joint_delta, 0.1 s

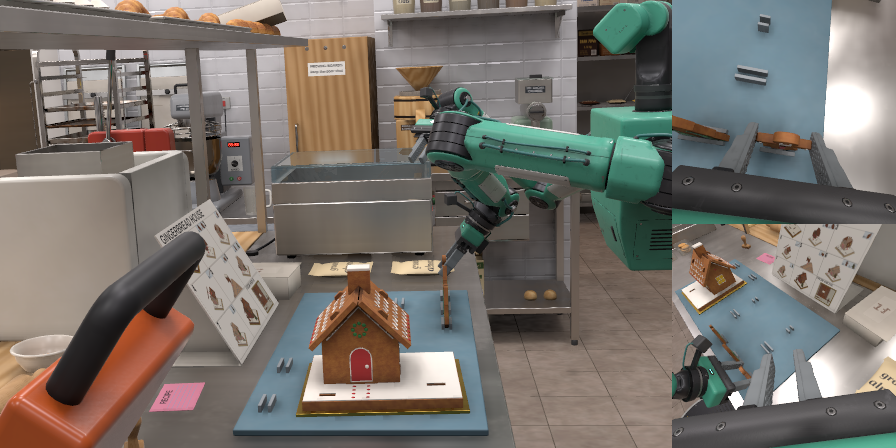R joints 32 63 3 116 -77 81 -19, 530 -352 328, 46 67 -58, 82 -57 0, 22. L joints 101 -15 -112 100 -118 81 123, 475 -193 84, 62 0 -79, 0 -100 0, 57. Torso joints 685. Base. Camera 493 1798 582, 11 -98 -19, -99 -11 -5

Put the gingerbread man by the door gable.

R500500500500500500500501 L510505514503511507491490
